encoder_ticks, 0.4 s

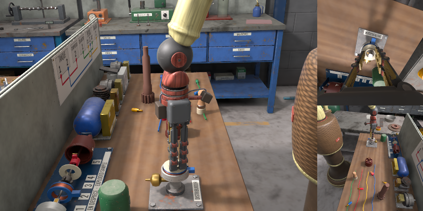R joints -30 29 42 88 0 21 -4, 490 269 914, 1 0 -100, -57 82 0, 35. Torso joints 401. Camera 278 955 1391, 32 -85 -41, -94 -33 -3
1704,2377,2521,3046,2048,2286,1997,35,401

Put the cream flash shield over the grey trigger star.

1703,2376,2522,3047,2047,2286,1999,46,400
